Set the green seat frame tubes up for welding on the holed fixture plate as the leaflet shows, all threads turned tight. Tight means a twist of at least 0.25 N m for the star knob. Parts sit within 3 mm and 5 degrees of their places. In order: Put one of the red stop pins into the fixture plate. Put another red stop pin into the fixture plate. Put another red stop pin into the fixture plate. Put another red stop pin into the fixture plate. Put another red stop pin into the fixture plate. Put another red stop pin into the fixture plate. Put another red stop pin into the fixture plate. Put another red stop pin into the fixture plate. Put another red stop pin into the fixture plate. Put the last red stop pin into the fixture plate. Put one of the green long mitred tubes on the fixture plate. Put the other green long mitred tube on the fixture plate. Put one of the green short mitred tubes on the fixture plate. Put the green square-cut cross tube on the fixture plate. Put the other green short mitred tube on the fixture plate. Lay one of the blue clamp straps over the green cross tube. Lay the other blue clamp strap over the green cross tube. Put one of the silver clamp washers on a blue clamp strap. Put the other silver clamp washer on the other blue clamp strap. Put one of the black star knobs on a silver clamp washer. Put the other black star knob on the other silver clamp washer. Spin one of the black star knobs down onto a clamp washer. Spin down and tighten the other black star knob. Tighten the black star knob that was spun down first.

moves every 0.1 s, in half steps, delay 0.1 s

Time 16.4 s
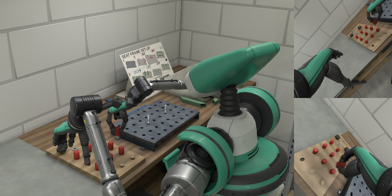C523 R472665551500600500405500532015t516532624i524560625m506563626r491541557l479540552e561634593 L451635459500600500562500422096t515512623i521394624m504394625r487393622l472396602e498637381

R514498604500510500500r499501499e552504529
R516500605500510500500r500501499l500501499e552504527
R515498607500512500500r500502499e545504521
R514500604500514500500i499493498m500488495e541502517
R513518597500512500500t500518494e540508514
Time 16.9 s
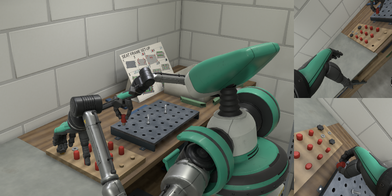C523 R476665580500600500409500541015t516532623i524560625m505563626r490542556l478542551e575635601 L451635459500600500562500422096t515512623i521394624m504394625r487393622l472396602e498637381

R512538585500508500500
R508554558
R504560531
R501546512t500517494
R501526503
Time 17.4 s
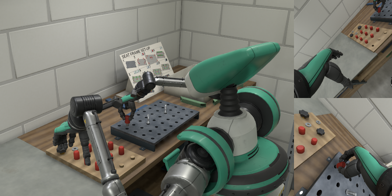C523 R478677597500600500411500546015t516532624i524560625m505563626r490543556l478542551e583640603 L451635459500600500562500422096t515512623i521394624m504394625r487393622l472396602e498637381

R501512498
hold
R501500498
R500500500
R500500500
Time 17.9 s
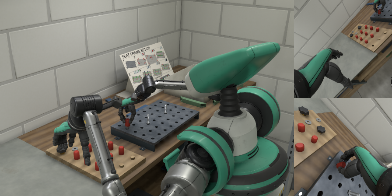C523 R478680597500600500411500546015t516532624i524560625m505563626r490543556l478542551e584642603 L451635459500600500562500422096t515512623i521394624m504394625r487393622l472396602e498637381

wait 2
Rt499516495i498494498
R500498500502500501500
R496498498507500499500
R494498499510500498500
R496498498507500499500
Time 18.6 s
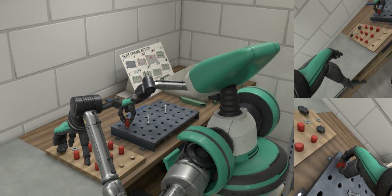C523 R478680597500600502411499546015t515531624i523560625m505563626r490543556l478542551e583642603 L451635459500600500562500422096t515512623i521394624m504394625r487393622l472396602e498637381

R500502500
R502506501
R502510501
R500510500
R500510500
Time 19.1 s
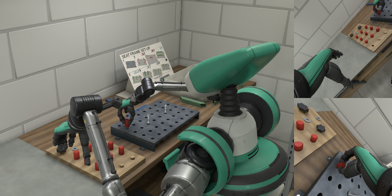C523 R478682597501600505411498546015t515531624i523560625m505563626r490543556l478542551e582642603 L451635459500600500562500422096t515512623i521394624m504394625r487393622l472396602e498637381

R500510500
R500508500
R500508500
R500506500
hold
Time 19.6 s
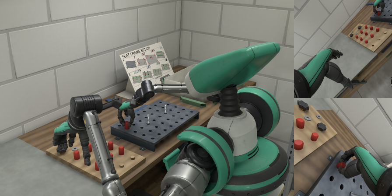C523 R477684597501600505411498546015t514531624i523560625m505563626r490543556l478542551e582643603 L451635459500600500562500422096t515512623i521394624m504394625r487393622l472396602e498637381

hold
Rt500509498i500497499m500494498
Rt500499500i500499500m500499500
R502500501i500501500m500501500
R502496501t500499500i500502500m500502500
R502482501t500498500i500503500m500502500
R501462498t500497500i500503500m500503500e497482501
R496440487t500491500i500511500m500508499r500498503l500499503e489470499
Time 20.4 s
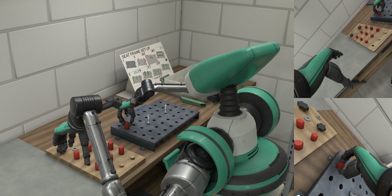C523 R478682597501600505411498546021t515529624i524563625m505566626r490543556l478542551e582643603 L451635459500600500562500422096t515512623i521394624m504394625r487393622l472396602e498637381

R491430470t500486500i500515500m501513499r500497504
R480452438498494499500t500486500i500516500m501513499r500499505l501498506
R471482408498488499500m501509500r500499503
R468496396498486499500l500500503
R466498395497488501500r500500502l500500502e446494474
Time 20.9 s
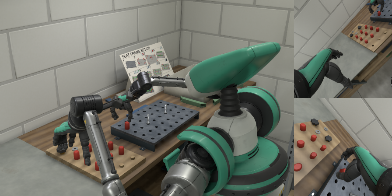C523 R472671581501600505409499541053t514513624i524580625m506581625r490541561l479539557e575638600 L451635459500600500562500422096t515512623i521394624m504394625r487393622l472396602e498637381

R466500395497488501500r500500502l500500502e443492471
R469500394497488501500
R469500394498488499500r500500502
R466498395498488499500r500500502l501500501
R466500395497488501500r500500502
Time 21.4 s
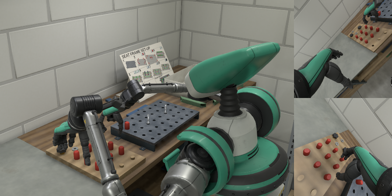C523 R463671552501600503405500530054t514512624i524581625m506581625r490540564l478539559e559637592 L451635459500600500562500422096t515512623i521394624m504394625r487393622l472396602e498637381

R468502396497488501500e444494447
R470514401497488501500r500500501e451498448
R472528411497488501500e458508451
R480546438e474520467
R490550468
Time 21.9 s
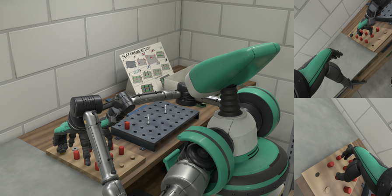C523 R455675526501600501402501520054t514512624i524581625m506582625r490540566l479539560e544637578 L451635459500600500562500422096t515512623i521394624m504394625r487393622l472396602e498637381

R497538487
R499520497
R500506500
R502502501
R502502501
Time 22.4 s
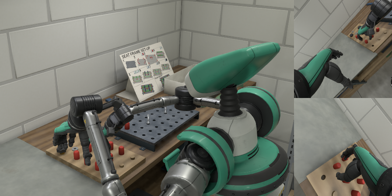C523 R454682523500600500402500520054t514512624i524581625m506582625r490540566l479539560e542641575 L451635459500600500562500422096t515512623i521394624m504394625r487393622l472396602e498637381

R500504500
hold
R500502500
hold
hold
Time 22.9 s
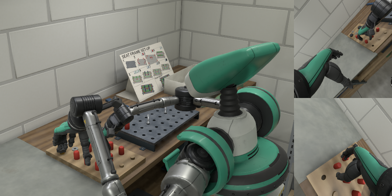C523 R454683523500600500402500520054t514512624i524581625m506582625r490540566l479539560e543641575 L451635459500600500562500422096t515512623i521394624m504394625r487393622l472396602e498637381

hold
R500508500500498500500t501506500i500494500m500494500
R500520500t501512500i500489500m500489500
R500528500t500512500i500488500m500488500
R500532500499500502500t500511500i500489500m500488500
R500528500t500509500i500489500m500488500
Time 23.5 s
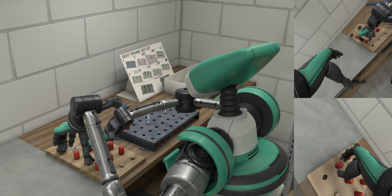C523 R454688523500600500402500519033t515523624i524570625m506571625r490540566l479539560e543643575 L451635459500600500562500422096t515512623i521394624m504394625r487393622l472396602e498637381

R500520500t500509500i500496500m500495500
R500510500t500502500i500496500m500500499
R501502498t500498500i499500500m500498499
R501488498t501508498i499495499m500492498r500500499l500500499
R500472500t502519494i498490497m499487496r500500497l500500497
